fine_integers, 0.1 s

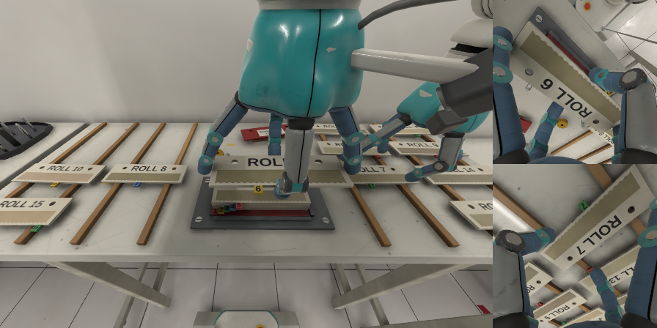R 369 -258 47, -1 0 -100, 100 1 -1, 56, tips 0 -35 123, 93 0 111, 0 35 123, -93 0 111. L 287 -35 110, 0 -1 -100, -100 1 0, 42, tips 0 28 123, 79 0 120, 0 -27 123, -79 0 120. Base. Head 0 43. Camera 159 0 234, 73 0 -68, 0 -100 0
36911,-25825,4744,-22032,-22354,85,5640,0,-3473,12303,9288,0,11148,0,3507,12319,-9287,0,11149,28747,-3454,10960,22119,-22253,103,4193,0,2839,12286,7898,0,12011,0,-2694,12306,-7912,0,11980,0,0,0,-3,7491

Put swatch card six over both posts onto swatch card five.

36907,-25826,4744,-22032,-22353,86,5670,0,-3486,12303,9703,0,10752,0,3456,12308,-9702,0,10752,29429,-3159,10835,22120,-22254,102,2739,0,2296,12130,7876,0,12025,0,-1881,12028,-7921,0,11972,17,1,0,7,7490
